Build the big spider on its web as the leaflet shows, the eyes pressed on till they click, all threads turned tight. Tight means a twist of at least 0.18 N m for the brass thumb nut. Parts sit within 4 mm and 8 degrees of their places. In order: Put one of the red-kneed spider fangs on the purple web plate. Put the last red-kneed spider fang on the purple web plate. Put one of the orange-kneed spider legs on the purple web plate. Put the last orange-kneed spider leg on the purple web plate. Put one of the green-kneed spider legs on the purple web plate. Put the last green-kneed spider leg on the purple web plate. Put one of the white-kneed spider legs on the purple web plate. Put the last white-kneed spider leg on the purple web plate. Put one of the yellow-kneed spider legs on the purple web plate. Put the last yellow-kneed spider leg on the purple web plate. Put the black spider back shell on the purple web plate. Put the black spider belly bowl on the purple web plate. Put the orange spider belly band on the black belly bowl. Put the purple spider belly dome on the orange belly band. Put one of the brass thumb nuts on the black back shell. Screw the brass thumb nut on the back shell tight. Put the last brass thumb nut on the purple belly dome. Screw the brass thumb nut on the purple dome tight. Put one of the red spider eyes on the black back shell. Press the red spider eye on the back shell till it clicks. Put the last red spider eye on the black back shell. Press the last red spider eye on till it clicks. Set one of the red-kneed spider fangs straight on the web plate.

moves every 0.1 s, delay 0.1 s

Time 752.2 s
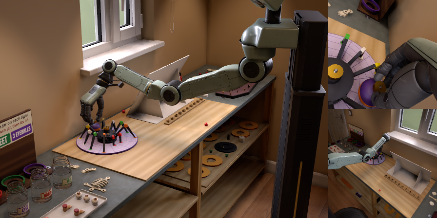C522 R413722767500600500422500438018t520537648i531574650m508574650r487549578e508681750

R500500500500518500500m500494498r500500497
R501500500500526500500t501507499i499495499m500496499r500500497
R500500500500531500500r500500497
R500500500500535500500t501508498i498494498m500495498r500501497
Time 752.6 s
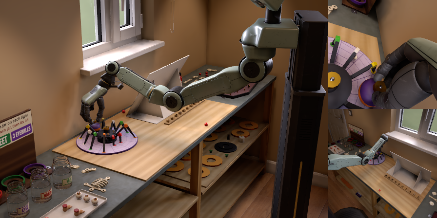C522 R413722767501600500405500469017t519538648i531574650m508574650r487549573e513693745

R501501500501536500500t501510497i498493498r500501497
R500501499501536500500t501511497r500501497
R500500499500536500500r500501497
R500500500500537500500m500495498
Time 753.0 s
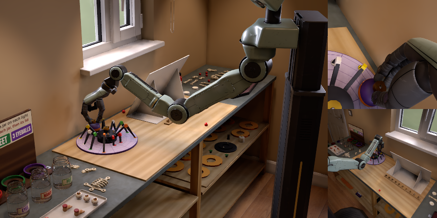C522 R413722767500600499402500517017t519538648i531574650m508574650r487550570e516702736

R500501500501537500500t502510497r500501498
R500500499501536499500
R500500499501536499500
R500500500501536499500
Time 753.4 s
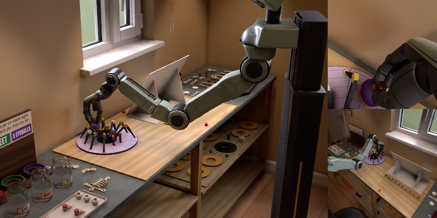C522 R413722766500600499426501567017t520538648i531574650m508574650r487551568e513701727

R500500500500537500500
R500500500500536500500
R500500499501535499500
R500500499501534499500
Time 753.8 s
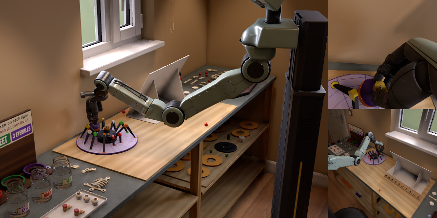C522 R413722766499600499472501596017t520538648i531574650m508573649r487551567e504692722

R500500500500529500500
R500500500500523500500
R500500500500519499500
R500500500500517500500t501509497i499494498m500496498r500501500
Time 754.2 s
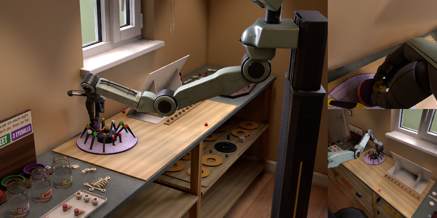C522 R413722766499600500513500599017t520538648i531573650m508573649r487551567e496677722

R500500500500505500500t500504499i500498499m500498499
R500500500500490500500t501500500i500501500m500501500r500499500
R500499500500483500500t500499500r500499500
R500500500500481500500i500501500m500501500
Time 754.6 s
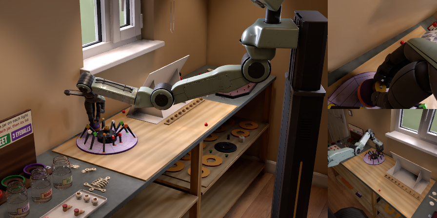C522 R413722766500600500510500600019t521536648i531575650m508574650r487551567e498681721

R500500500500477500500t499499500i500501500m500501500
R500500500500472500500t499498500i500502500m500503500
R500500500500468500500t499497500i500503500m500504500
R501500500500466500500
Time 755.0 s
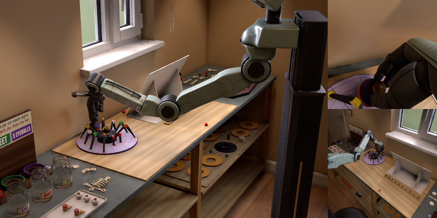C522 R413722766500600500475500597023t520535648i531577650m508577650r487551567e506694723

R501501501499464500500t500499500i500503500m500502500r500499503
R500501501499463500500r500499506
R500500501499464501500r500498509
R501500501499464501500r500499507
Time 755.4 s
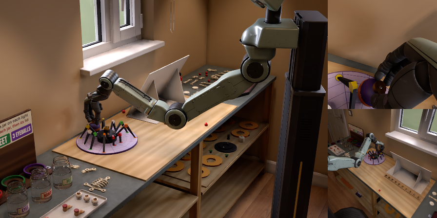C522 R413722766501600500428500570028t520533648i531580650m508579650r487549572e513702728

R500500501499464500500r500499506
R500500500499463500500
R500500500499463500500
R500501501499464500500
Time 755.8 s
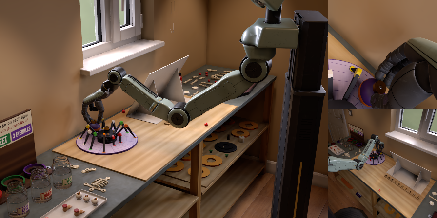C522 R413722766500600500402500521028t520533648i531580650m508579650r487548579e516701737

R500500501499464500500
R500500501499464500500
R500499501499465500500t500502500i499495499m500497500
R500499501499469500500t500503500i499493499m500496500
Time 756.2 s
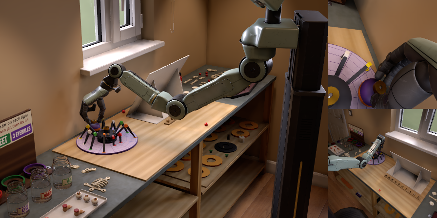C522 R413722767500600501406500467028t520533648i531580650m508579650r487548579e512691746

R500499500499474500500i500494500m500496501
R501500500499494499500t500503500i500501500m500496500
R501500500499516499500m500495500
R501501499500527500500t500503501m500494500
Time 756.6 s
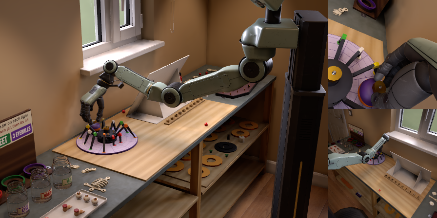C522 R413722767501600500412500452021t519536648i531577650m508574650r487548579e510687748

R500500499500533500500t500501500i500497500m500498499
R501501500500536500500t501506498i500494499m500496497r500501498
R501501499500537500500t502511496i499492498m500494496r500500496
R500501499501537500500t502511497
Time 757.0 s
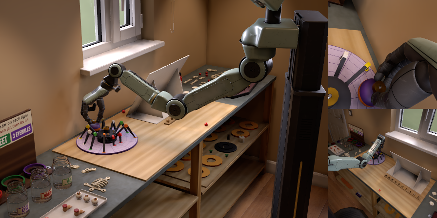C522 R413722767500600499400500495019t519537648i531575650m508574650r487549578e515700739

R500500499501536499500t502511497m500493497r500500497
R500500499501536499500m500494498r500500497
R500500499501537500500r500500497
R500500499501537500500r500500497
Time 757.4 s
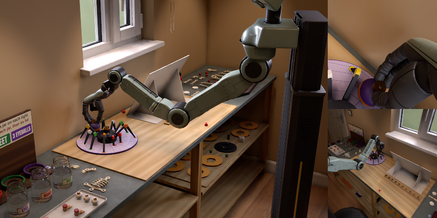C522 R413722767500600499412500548018t519537648i531575650m508573650r487548574e515703731

R500500499501537499500r500501497
R500500499501537499500
R499500499501537499500r500501497
R499500499501536499500
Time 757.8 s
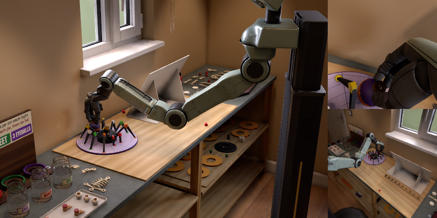C522 R413722767500600499452501588018t519537648i531575650m508573650r487549570e508697724

R499499499501535500500
R499499499500533500500t503511497r500502499
R499500499500527499500
R499500499500521499500
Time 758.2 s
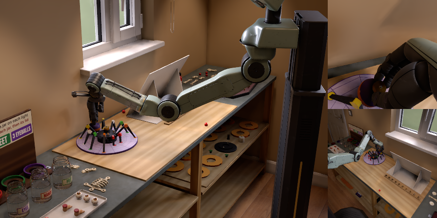C522 R413722766499600499505501600018t519537648i531575650m508573650r487551568e499683722

R499499499500519500500
R499499499500514500500t502508498i500496499m499496498
R499500500500500499500t500502500i500499500m500499500
R500499500500487499500t500499500i500501500m500501500
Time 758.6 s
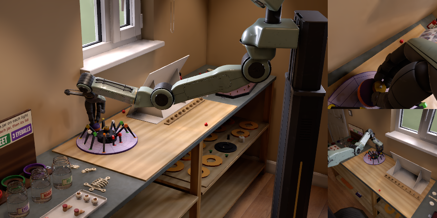C522 R413722766499600500523501597018t519537648i531575650m508573650r487552568e495675722

R500499500500482500500
R500500500500479500500t500499500i500501500m500501500
R500500500500474500500t500499500i500501500m500501500
R501500500500471500500t500498500i500502500m500503500
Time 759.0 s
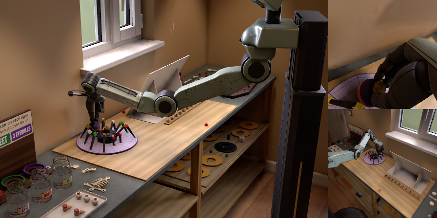C522 R413722766500600500494500600021t519535648i531577650m508575650r487552568e502689722

R500501500500468500500
R500501500500465500500
R501501500500464500500t500501500r500500501
R501500500499463500500t501500500m500502500r500498505
